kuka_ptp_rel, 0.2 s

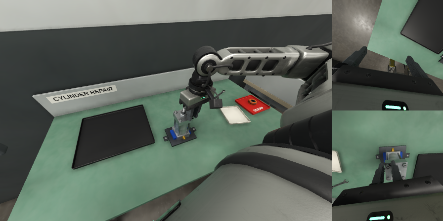R joints 107 81 -105 136 -87 89 57, 298 -289 157, 0 0 -100, 4 100 0, 20. L joints -31 133 36 112 123 -74 42, 395 257 253, 0 0 -100, 0 -100 0, 110. Torso joints 452. Base. Head -33 45. Camera 108 -44 478, 59 -39 -71, -54 -84 0

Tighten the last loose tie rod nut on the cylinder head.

R: PTP_REL {A1 -1.50, A2 0.45, A3 1.58, A4 -0.26, A5 -0.11, A6 0.39, A7 -24.71}
